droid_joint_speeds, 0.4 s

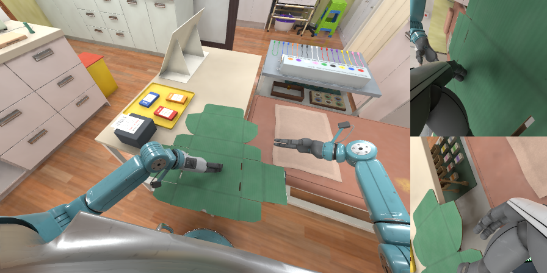R joints 28 31 -11 75 88 -71 65, 531 -207 64, -1 100 -4, 54 -3 -84, 51, tips 15 14 124, 21 80 125, 4 81 125. L joints 9 28 -32 120 38 -60 -57, 396 93 -4, 45 1 -89, -5 100 -2, 96, tips 10 36 106, 18 -132 105, 4 -130 108. Torso joints 287. Base. Head 12 54. Camera 146 15 553, 57 12 -81, 21 -98 0

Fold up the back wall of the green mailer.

[0.04, -0.02, -0.02, -0.06, 0.00, -0.01, -0.01, 0.46, 0.000, 0.000, 0.000, 0.000, 0.000, 0.000, 0.000, 0.000, 0.000, 0.02, 0.01, 0.00, -0.02, 0.04, 0.01, -0.03, 0.00, 0.011, 0.000, 0.000, 0.007, 0.004, 0.003, 0.000, 0.000, 0.000, 0.000, 0.000, 0.000, 0.000, 0.00, 0.00]
